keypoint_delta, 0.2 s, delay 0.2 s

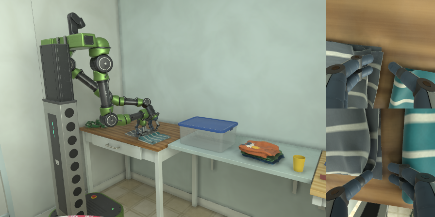R -206 588 1874, -19 97 16, 76 25 -61, 27, tips 0 -22 146, 12 21 147, -12 21 146. L -92 585 2006, 4 99 12, 78 5 -63, 27, tips 0 22 145, 12 -21 147, -12 -21 146. Base. Camera 1400, 0 20 98, 100 2 0

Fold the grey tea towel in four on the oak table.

R466471521522512483530500475t500500500i500501499m500500500 L480474523513498485507504493t500501501i500499500m500499500 B500500500
